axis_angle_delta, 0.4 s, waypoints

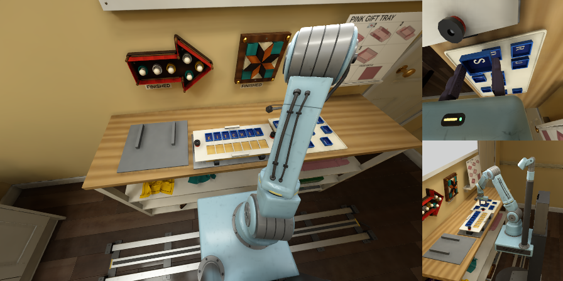R 454 -246 97, 0 -1 -100, 100 0 0, 49. Base. Camera 13 175 614, 59 -8 -80, -13 -99 0

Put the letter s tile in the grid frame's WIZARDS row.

position: -4.6 9.4 0.0; rotation: 0.56 0.79 0.26 0.3; gripper: 4.5
base: 0.0 0.0 0.0
